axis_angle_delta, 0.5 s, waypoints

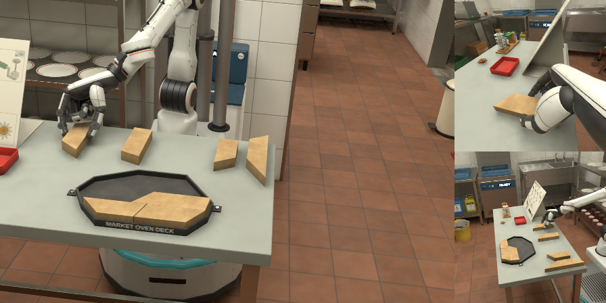R 526 -244 36, 58 -5 -81, -9 -100 0, 29, tips 20 32 177, 21 102 178, 9 62 92, -14 58 81, -31 58 74. Base. Camera 1934 143 730, -89 2 -46, -1 100 7

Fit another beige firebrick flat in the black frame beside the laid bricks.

position: 3.0 2.0 6.0; rotation: -0.13 -0.01 0.99 9.8; gripper: 1.4; thumb: 0.4 2.3 -0.5; index: 0.3 -2.2 -0.5; middle: 0.0 0.1 -0.3; ring: -0.1 0.3 -0.2; little: 0.0 0.0 -0.1
base: 0.0 0.0 0.0
